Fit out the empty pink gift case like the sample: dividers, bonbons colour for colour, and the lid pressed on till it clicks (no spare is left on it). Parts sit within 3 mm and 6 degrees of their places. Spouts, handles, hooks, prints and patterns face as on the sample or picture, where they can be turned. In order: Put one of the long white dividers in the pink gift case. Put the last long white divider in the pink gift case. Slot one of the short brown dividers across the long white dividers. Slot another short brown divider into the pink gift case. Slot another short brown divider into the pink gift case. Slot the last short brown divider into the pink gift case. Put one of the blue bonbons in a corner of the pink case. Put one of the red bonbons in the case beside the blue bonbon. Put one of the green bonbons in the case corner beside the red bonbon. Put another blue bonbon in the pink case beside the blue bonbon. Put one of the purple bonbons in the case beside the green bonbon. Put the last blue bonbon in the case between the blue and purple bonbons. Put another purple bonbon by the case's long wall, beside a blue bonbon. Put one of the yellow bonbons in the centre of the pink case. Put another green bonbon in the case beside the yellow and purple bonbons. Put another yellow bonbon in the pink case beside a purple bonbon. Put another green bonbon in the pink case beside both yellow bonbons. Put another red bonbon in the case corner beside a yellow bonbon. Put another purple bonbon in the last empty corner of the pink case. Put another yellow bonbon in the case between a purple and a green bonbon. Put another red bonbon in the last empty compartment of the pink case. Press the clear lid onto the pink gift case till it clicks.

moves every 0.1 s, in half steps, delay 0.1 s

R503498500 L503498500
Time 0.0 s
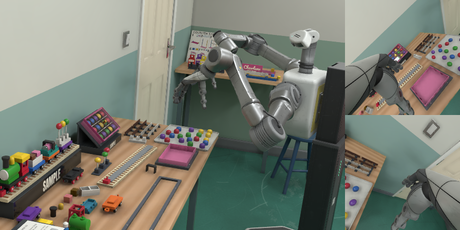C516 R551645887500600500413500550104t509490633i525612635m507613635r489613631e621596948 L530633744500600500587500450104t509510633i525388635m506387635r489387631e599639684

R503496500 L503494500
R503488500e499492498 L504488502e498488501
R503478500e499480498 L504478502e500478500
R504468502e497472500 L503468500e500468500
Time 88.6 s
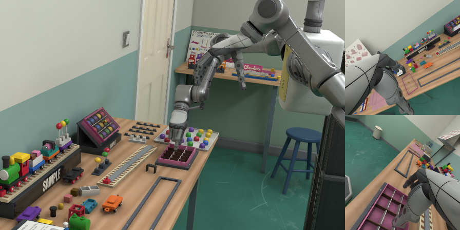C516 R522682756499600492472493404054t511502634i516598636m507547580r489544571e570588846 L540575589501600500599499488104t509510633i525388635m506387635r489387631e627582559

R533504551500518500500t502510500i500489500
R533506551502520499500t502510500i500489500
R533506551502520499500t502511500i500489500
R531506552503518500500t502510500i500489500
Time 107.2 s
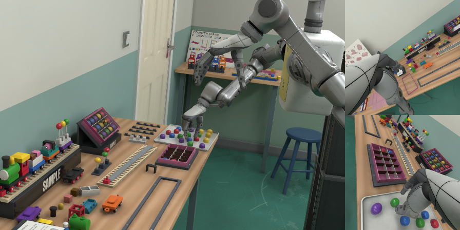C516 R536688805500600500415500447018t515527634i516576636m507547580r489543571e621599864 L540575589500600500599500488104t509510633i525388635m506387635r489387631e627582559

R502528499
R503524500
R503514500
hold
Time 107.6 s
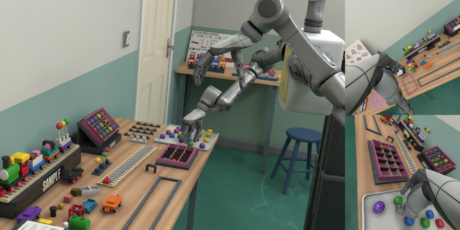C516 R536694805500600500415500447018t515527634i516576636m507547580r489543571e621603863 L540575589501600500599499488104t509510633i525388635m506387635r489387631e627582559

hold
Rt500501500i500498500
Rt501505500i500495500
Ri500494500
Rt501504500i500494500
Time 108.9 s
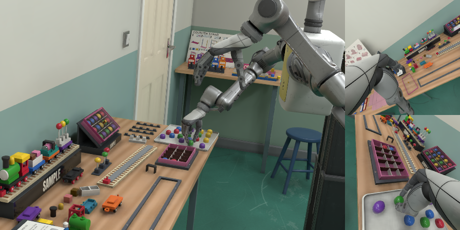C516 R536691805500600500415500447008t516532634i517567636m507547576r489544567e621601864 L540575589501600500599499488104t509510633i525388635m506387635r489387631e627582559

R498442476t500508498m500500497r500500497
R492458447500502500500t500508498m500500497r500501497
R487482419
R483494406t500508498m500500497r500501498
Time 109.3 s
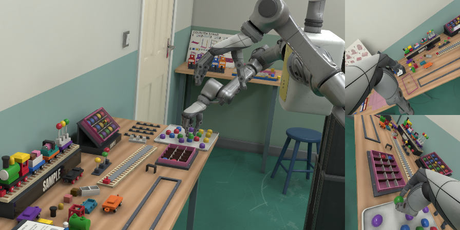C516 R535683794500600500415500448008t516532634i517567636m507547573r489545564e618603863 L541575589500600500599500488104t509510633i525388635m506387635r489387631e627581559

R482498402
R484500401e445564457
R485498399
R487498401
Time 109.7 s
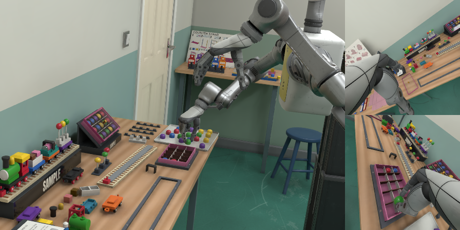C516 R531683772500600500415500448008t516532634i517567636m507547570r489545563e607617853 L540575589501600500599499488104t509510633i525388635m506387635r489387631e627582559

R485498402
R484498401
R485500405
R487512419t500508498m500501499r500501499
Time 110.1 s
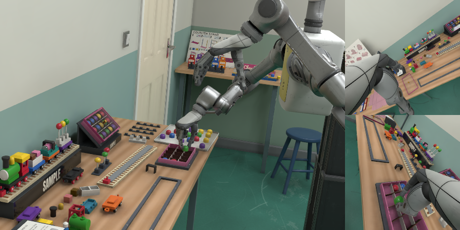C516 R528683750500600500415500448008t516532634i517567636m507547570r489545563e595630839 L540575589501600500599499488104t509510633i525388635m506387635r489387631e627582559

R491524440t500508498
R497534469t500508498e488522468
R501532492t500508498
R501518502t500508498
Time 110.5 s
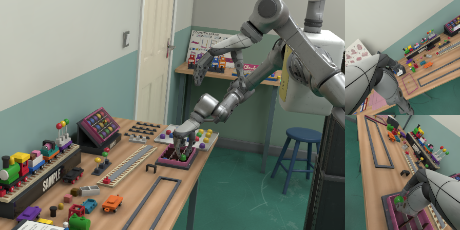C516 R526689741500600500415500448009t516532634i517567636m507548570r489546562e592636831 L540575589501600500599500488104t509510633i525388635m506387635r489387631e627581559

R503506500t500508498
R503500500t500508498
Rt500508498
Rt500508498
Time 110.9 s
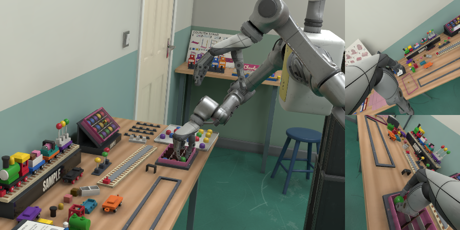C516 R526690741500600500415500448009t516532634i517567636m507548570r489546562e593636831 L540575589501600500599499488104t509510633i525388635m506387635r489387631e627581559

R501500502t500508498
R501502502t500506499i501494499
Rt500502500i500498500
Rt500499500i500501500
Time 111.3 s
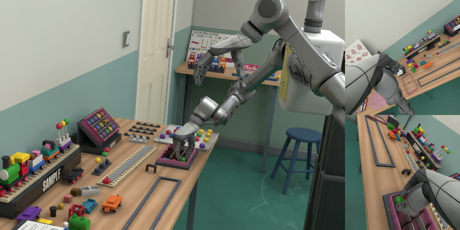C516 R526691741500600500415500448009t515532635i517567636m507548569r489546562e593637831 L540575589501600500599499488104t509510633i525388635m506387635r489387631e627581559

hold
hold
Rt500499500i500501500
Rt500497500i500503500
Ri500504500
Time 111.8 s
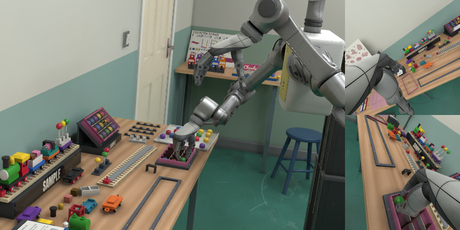C516 R526691741500600500415500448012t515530634i517568636m507548569r489546562e593637831 L540575589501600500599500488104t509510633i525388635m506387635r489387631e627581559

Ri499504500
Rt500497500i499504500
R503496500i499504500
R503484503t499494500i499508500m500499503r500499503
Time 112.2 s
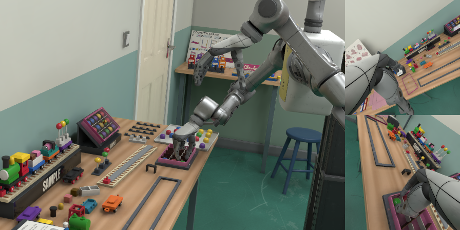C516 R526691741500600500415500448014t515529634i516570635m507548569r489546562e593636831 L540575589501600500599500488104t509510633i525388635m506387635r489387631e627581559

R505470509500498500500t499494500i500508500m500498504r500499506
R507470533500492500500t500499500i500502500m500500503r500499506
R509478563500484500500t500502500m500500507r500499505
R513490586500478500500i500497500m500500507r500499504
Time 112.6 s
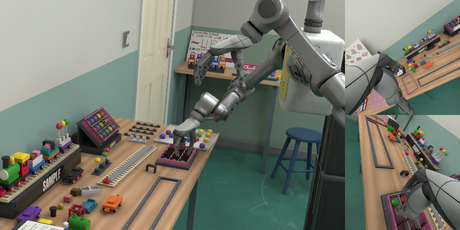C516 R527685746500600500417500444022t514524634i516577635m507547573r489545568e594630838 L540575588501600500599499488104t509510633i525388635m506387635r489387631e627581559

R515500601500474500500t500502500
R514504603499474498500
R516504602499474498500
R516504602500474500500e513398555
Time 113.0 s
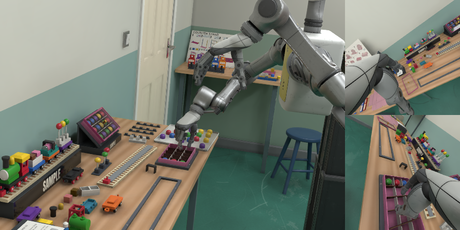C516 R529686767500600500429500429018t515527634i516575635m507547580r489544571e600611854 L541575589500600500599500488104t509510633i525388635m506387635r489387631e627582559

R516504602500474500500
R516506602499472498500
R515504601499474498500
R511502590502478499500
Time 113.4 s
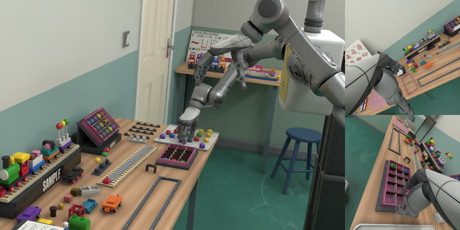C516 R532687789499600500445499416018t515527634i516575635m507547580r489544571e599588862 L541575589500600500599500488104t509510633i525388635m506387635r489387631e627582559

R510504580502480499500e463416500
R512504579502480499500e482446500
R515502582502478499500e514484507
R515502576500478497500e525510508
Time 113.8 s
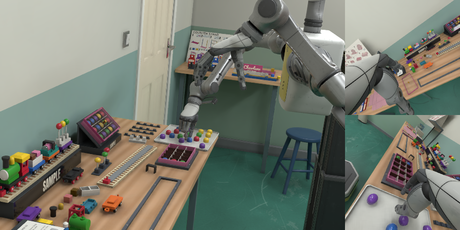C516 R534688808498600500458500409018t515527634i516575635m507547580r489544571e597576863 L540575589501600500599499488104t509510633i525388635m506387635r489387631e627582559

R514502559499482496500
R508500538500488497500
R504500517
hold
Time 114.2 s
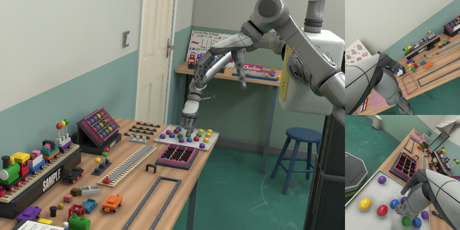C516 R535688819499600500469500405018t515527634i516575635m507547580r489544571e601578864 L541575589500600500599500488104t509510633i525388635m506387635r489387631e627582559

hold
hold
hold
hold
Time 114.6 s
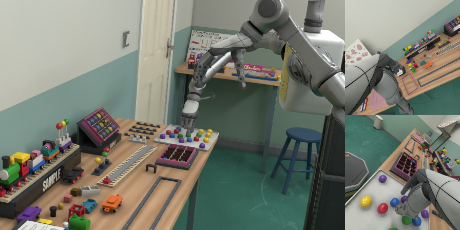C516 R536688819500600500469500405018t515527634i516575635m507547580r489544571e601578864 L540575589501600500599500488104t509510633i525388635m506387635r489387631e627582559

R502500499
hold
hold
R503512500
R503526500498500501500
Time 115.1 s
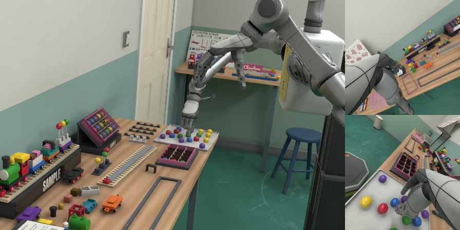C516 R535689819500600500469500405018t515527634i516575635m507547580r489544571e600579864 L540575589501600500599500488104t509510633i525388635m506387635r489387631e627582559

R503528500
R501524502
R503514500
R502504499500500500500
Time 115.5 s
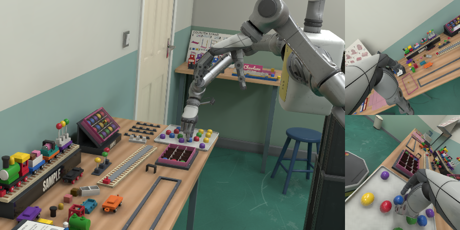C516 R536695819500600500469499405018t515527634i516575635m507547580r489544571e600583863 L540575589501600500599499488104t509510633i525388635m506387635r489387631e627582559

hold
Rt500501500i500498500
Rt501505500i500495500
hold
Rt501505500i500495500
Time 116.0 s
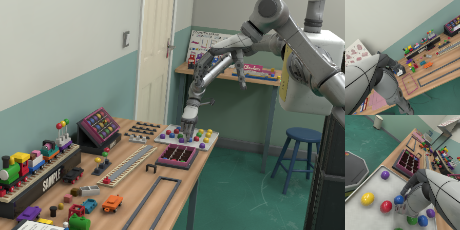C516 R535695819500600500469500405012t515530634i516571635m507547580r489544571e599583863 L540575589501600500599500488104t509510633i525388635m506387635r489387631e627582559

Rt501504500i501495500
Rt500499500i500499500
Rt500504499i501496499m499500499
Rt501506498i501494498m500500497r500500497
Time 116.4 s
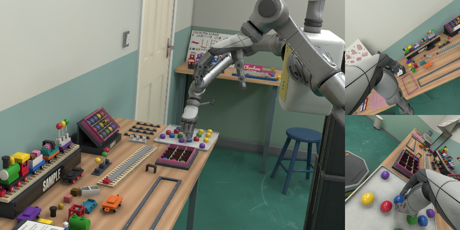C516 R535695819500600500469500405011t515531634i517569636m507547580r489544571e599583863 L540575589501600500599500488104t509510633i525388635m506387635r489387631e627582559

R503496500t501508498i501493498m500500496
R503482500r500500497
R502464499t500507499m500500497r500500497
R495448488500504500500m500500497r500500497
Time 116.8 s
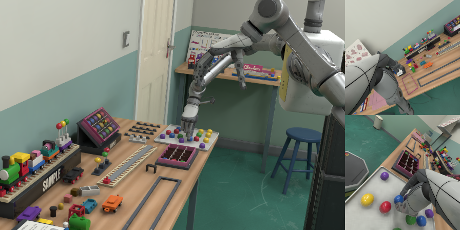C516 R535691819500600500469500405009t516533634i517568635m507547575r489544567e600581864 L540575589501600500599499488104t509510633i525388635m506387635r489387631e627582559

R491442474500508500500m500500497r500500497e494458502
R477460446500518500500m500500497r500501497e471464493
R465484422500526500500m500500497
R466496416500526500500e450500482
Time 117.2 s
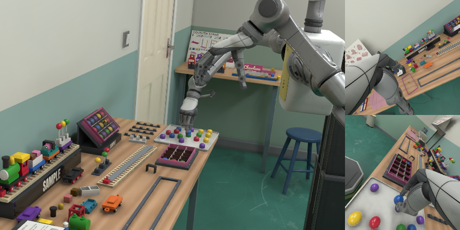C516 R531683808500600500457500410009t516533634i517569635m507547571r489545563e595573863 L541575589500600500599500488104t509510633i525388635m506387635r489387631e627581559

R471498422500522500500m500501498r500501499e481536490
R474498423498522501500
R470498415497528503500
R464500408498530504500
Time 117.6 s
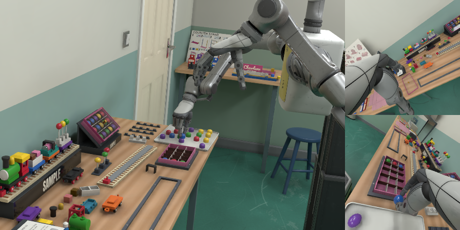C516 R524682790501600500441500419009t516533634i517569635m507548570r489546562e593586860 L540575589501600500599500488104t509510633i525388635m506387635r489387631e627582559

R458500404500532503500
R455498404500534503500
R458498404500532503500
R462504409500530503500
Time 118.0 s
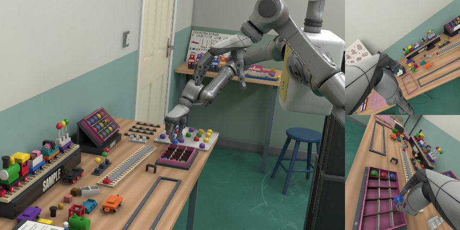C516 R515682769501600499424500435009t516533634i517569635m507548570r489546562e589608851 L540575589501600500599499488104t509510633i525388635m506387635r489387631e627582559

R467516421501528502500
R476528441501522502500
R488534468e490544461
R498534491e500524482
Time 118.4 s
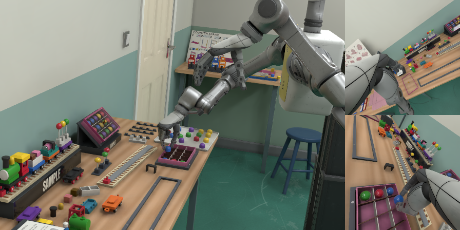C516 R509687755500600500415500447009t516533634i517569635m507548570r489546562e584622839 L540575588501600500599499488104t509510633i525388635m506387635r489387631e627582559

R501520502e502512493
R503506503
hold
hold
R501502502
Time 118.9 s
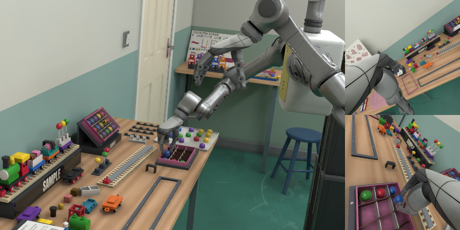C516 R509690755500600500415500447009t516533634i517569635m507548570r489546562e584623838 L540575589501600500599500488104t509510633i525388635m506387635r489387631e627582559

R501504504t501505499i500495499
R501504504t500502500i500498500
Rt500499500i500501500
hold
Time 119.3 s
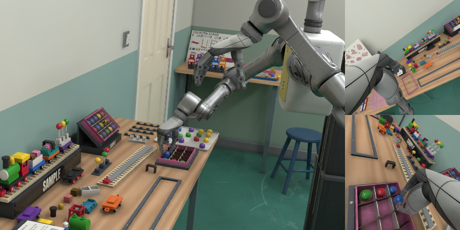C516 R509691755500600500415500447010t515532635i516569636m507548570r489546562e584624838 L540575589501600500599499488104t509510633i525388635m506387635r489387631e627582559

Rt500499500i500501500
R501498502i500501500
Rt500499500i500502500
hold
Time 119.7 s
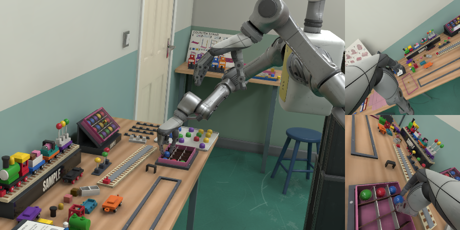C516 R509691755500600500415500447012t515531635i517570635m507548570r489546562e584624838 L540575589501600500599500488104t509510633i525388635m506387635r489387631e627582559

Ri500502500
Ri500502500
R501496502t500499500i500503500
R503480503t500496499i500506500m500500502r500499502
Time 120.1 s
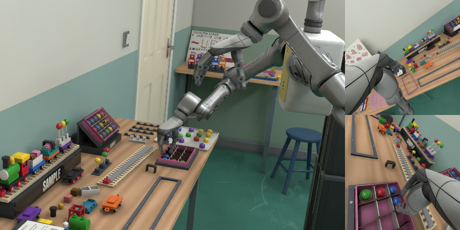C516 R509691755500600500415500447013t515530635i517571635m507548570r489546562e584624838 L540575589501600500599500488104t509510633i525388635m506387635r489387631e627582559

R509466508i499506500m500499506r500498505
R529470531i499502501m500500507r500499506
R551482554t500499500i500499500m499500506r500499506
R567494569i500498500m499500502
